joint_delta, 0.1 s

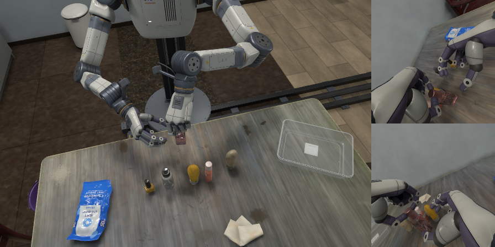R joints 42 23 -39 94 -128 42 -113, 649 15 170, 7 91 -42, 100 -8 0, 51, tips 15 14 124, 23 80 125, 6 80 125, -10 40 66, -22 39 60. L joints 74 25 -62 88 49 -82 28, 656 74 191, 5 13 -99, -91 41 0, 6, tips 18 -32 106, 18 -61 108, 6 -45 63, -10 -43 56, -22 -42 51. Torso joints 577. Base. Camera 1157 131 888, -60 -5 -80, 0 100 -6

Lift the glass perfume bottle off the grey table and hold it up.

R531486469435607477395491t500505500i500495500m500496500r500500499l501500499 L500500500500500500500494t500495498i501506497m500500501r500500500l500500500 B500500500
